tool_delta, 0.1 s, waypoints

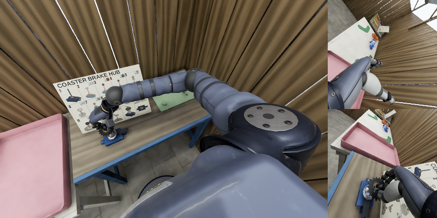R -286 534 273, -4 100 -1, -99 -4 -14, 18, tips 26 29 123, 20 67 126, 2 58 124, -10 43 56, -22 42 51. L -610 180 7, -60 -7 80, 75 -40 53, 96, tips 15 12 123, 21 -106 124, 4 -106 125, -13 -107 122, -28 -104 102. Base. Head -36 55. Camera 1518, 0 82 58, 100 0 0

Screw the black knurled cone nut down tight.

R500501470500500502517t490493501i503504499m504514501r500498507l501497506 L500499500 B500500500 E501500
